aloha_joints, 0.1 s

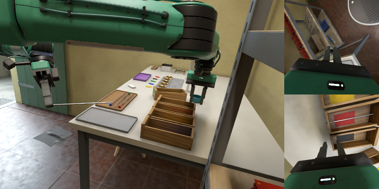R joints 89 61 -100 61 95 -80 -6, 650 -615 79, 0 0 -100, -9 100 0, 32. L joints 69 5 -89 116 -98 58 -120, 269 -201 102, -37 -54 -75, 58 50 -65, 11. Torso joints 583. Camera -102 -657 358, 87 34 -36, 39 -92 9
[1.199, 0.095, -1.560, 2.019, -1.711, 1.015, -2.086, 0.10, 1.548, 1.061, -1.748, 1.059, 1.653, -1.394, -0.098, 0.29, 0.583]

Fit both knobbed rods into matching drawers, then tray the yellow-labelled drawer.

[1.199, 0.095, -1.560, 2.019, -1.711, 1.015, -2.087, 0.00, 1.519, 1.048, -1.744, 1.038, 1.656, -1.373, -0.117, 0.23, 0.583]
